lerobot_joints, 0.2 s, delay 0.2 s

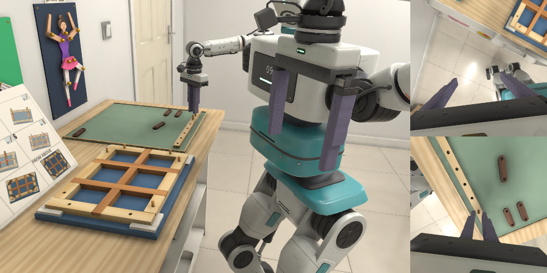R joints 85 130 -91 126 -90 84 -26, 163 -533 65, 0 0 -100, 37 -93 0, 19. L joints 6 127 23 118 136 -94 35, 300 322 313, 0 0 -100, 0 -100 0, 128. Torso joints 315. Base. Camera 634 703 537, -36 -84 -41, -92 38 3
{"right_j1.pos": 84.6, "right_j2.pos": 130.0, "right_j3.pos": -91.0, "right_j4.pos": 125.8, "right_j5.pos": -90.2, "right_j6.pos": 83.8, "right_j7.pos": -25.7, "right_grip.pos": 15, "left_j1.pos": 5.8, "left_j2.pos": 127.2, "left_j3.pos": 22.9, "left_j4.pos": 117.5, "left_j5.pos": 136.1, "left_j6.pos": -94.4, "left_j7.pos": 35.4, "left_grip.pos": 100, "t1.pos": 315.0, "forward.pos": 0.0, "left.pos": 0.0, "turn_left.pos": 0.0}

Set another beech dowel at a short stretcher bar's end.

{"right_j1.pos": 83.9, "right_j2.pos": 129.3, "right_j3.pos": -94.9, "right_j4.pos": 125.5, "right_j5.pos": -92.5, "right_j6.pos": 79.9, "right_j7.pos": -25.2, "right_grip.pos": 15, "left_j1.pos": 5.8, "left_j2.pos": 127.2, "left_j3.pos": 22.9, "left_j4.pos": 117.5, "left_j5.pos": 136.1, "left_j6.pos": -94.4, "left_j7.pos": 35.4, "left_grip.pos": 100, "t1.pos": 315.0, "forward.pos": 0.0, "left.pos": 0.0, "turn_left.pos": 0.0}
